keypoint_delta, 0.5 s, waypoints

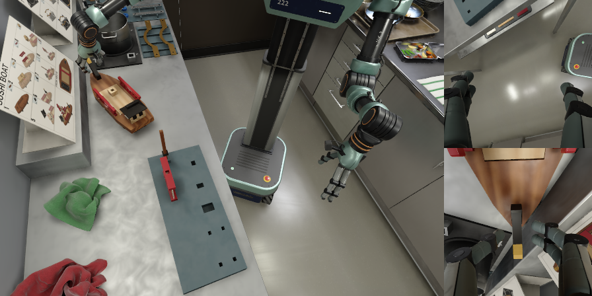R -499 802 939, -24 95 22, -71 -1 -71, 40, tips 0 -29 145, 12 28 146, -12 28 147. L 377 715 387, -28 94 -18, 17 23 96, 126, tips 0 75 145, 12 -74 147, -12 -74 147. Base. Camera 926, 6 83 56, 100 -8 0

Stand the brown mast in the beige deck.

R578444401609500439609515427t500499501i500501500m500501500 L500500500 B500500500
